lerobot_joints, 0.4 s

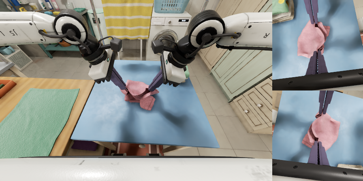R joints 111 42 -102 118 -77 65 -13, 412 -72 907, 12 31 -94, 99 -6 11, 3. L joints 109 41 -101 115 -75 65 -21, 420 62 908, 9 -34 -94, -99 2 -11, 3. Torso joints 267. Base. Head 0 52. Camera 145 0 1228, 61 0 -79, 0 -100 0
{"right_j1.pos": 110.7, "right_j2.pos": 42.3, "right_j3.pos": -102.0, "right_j4.pos": 118.4, "right_j5.pos": -77.5, "right_j6.pos": 65.1, "right_j7.pos": -13.4, "right_grip.pos": 2, "left_j1.pos": 108.9, "left_j2.pos": 40.9, "left_j3.pos": -100.8, "left_j4.pos": 114.7, "left_j5.pos": -75.1, "left_j6.pos": 65.0, "left_j7.pos": -20.9, "left_grip.pos": 3, "t1.pos": 266.6, "forward.pos": 0.0, "left.pos": 0.0, "turn_left.pos": 0.0, "pan.pos": 0.1, "tilt.pos": 52.1}

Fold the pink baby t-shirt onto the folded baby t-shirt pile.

{"right_j1.pos": 113.2, "right_j2.pos": 40.5, "right_j3.pos": -100.6, "right_j4.pos": 112.7, "right_j5.pos": -74.6, "right_j6.pos": 70.8, "right_j7.pos": -17.0, "right_grip.pos": 0, "left_j1.pos": 110.5, "left_j2.pos": 38.8, "left_j3.pos": -99.0, "left_j4.pos": 109.1, "left_j5.pos": -72.8, "left_j6.pos": 68.4, "left_j7.pos": -23.9, "left_grip.pos": 0, "t1.pos": 266.6, "forward.pos": 0.0, "left.pos": 0.0, "turn_left.pos": 0.0, "pan.pos": 0.1, "tilt.pos": 52.1}
